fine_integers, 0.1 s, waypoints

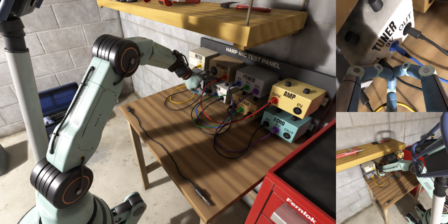R 675 177 34, 60 -22 -76, -80 -14 -59, 1, tips 0 -7 130, 9 4 134, -9 4 134. Base. Camera 96 -427 535, 40 70 -60, 84 -53 -6
67519,17701,3437,-19916,18609,-9191,144,0,-709,12966,887,392,13409,-854,388,13380,0,0,0

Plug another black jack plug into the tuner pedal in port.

68578,17504,3237,-19918,18605,-9110,0,0,-576,12873,-361,-229,12499,418,-217,12483,-20,3,3
